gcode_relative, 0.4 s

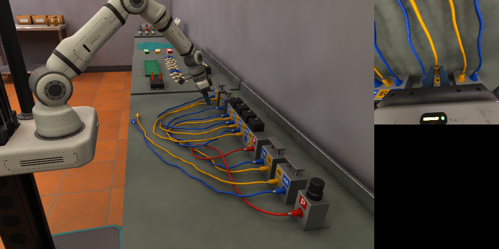R 675 232 903, 33 -3 -94, 6 100 -1, 13. Base. Camera 303 -938 1377, 20 88 -44, 98 -22 1

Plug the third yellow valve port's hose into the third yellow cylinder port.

G91 G1 X16.0 Y-1.0 Z-6.6 A0.0 B0.2 C-0.1 S0.0
